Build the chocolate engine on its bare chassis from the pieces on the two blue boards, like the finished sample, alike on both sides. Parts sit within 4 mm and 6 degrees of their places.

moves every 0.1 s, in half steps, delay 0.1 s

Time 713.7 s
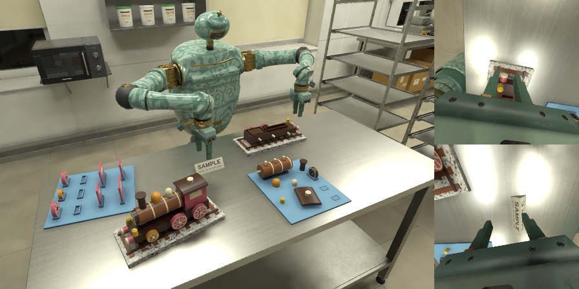C531 R486652483501600499443501582063e414597500 L606655575501600500537500407030e618598648

L599510548500512500500
L600512546500512500500
L601510544500512500500
L600510546501514498500
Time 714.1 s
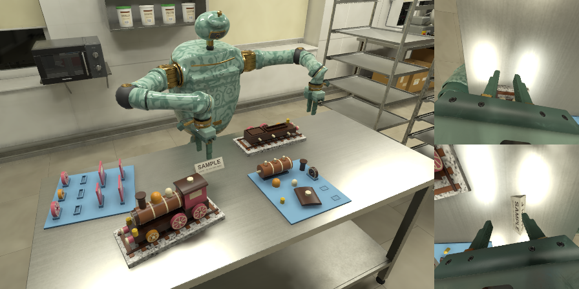C531 R486652483501600499443501582063e414597500 L628657585501600500529500404030e616601657

L600510546501514498500
L598510545500512500500
L593508541500510500500
L584508537501510498500
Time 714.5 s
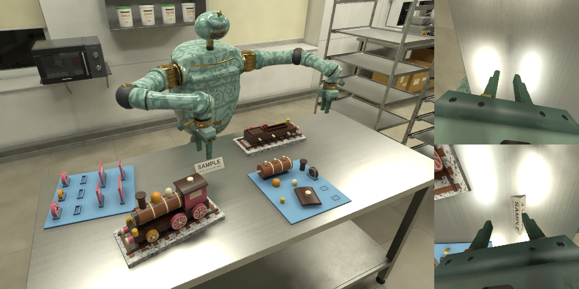C531 R486652483501600499443501582063e414597500 L649660595500600501520501402030e616602659

L564506528501508498500
L540504518501506498500
L522500510
hold
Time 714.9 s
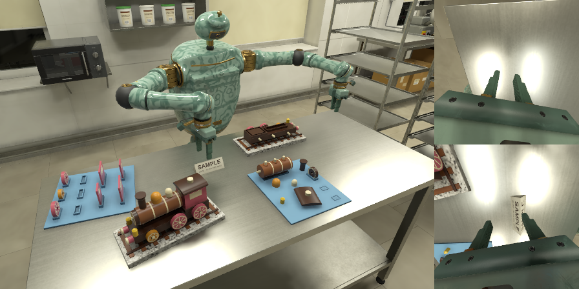C531 R486652483501600499443501582063e414597500 L661661601500600501514501401030e616603657

hold
hold
hold
hold
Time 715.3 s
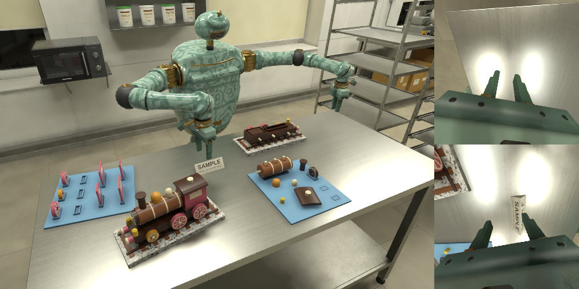C531 R486652483501600499443501582063e414597500 L661661601500600502514501401030e616603657

hold
hold
hold
hold
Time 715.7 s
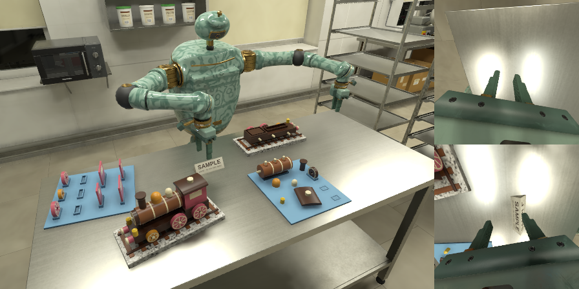C531 R486652483501600499443501582063e414597500 L661661601500600502514501401030e616603657

hold
hold
hold
hold
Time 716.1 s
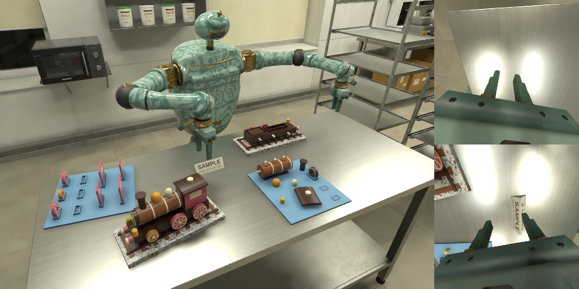C531 R486652483501600499443501582063e414597500 L661661601500600502514501401030e616603657

hold
hold
hold
hold
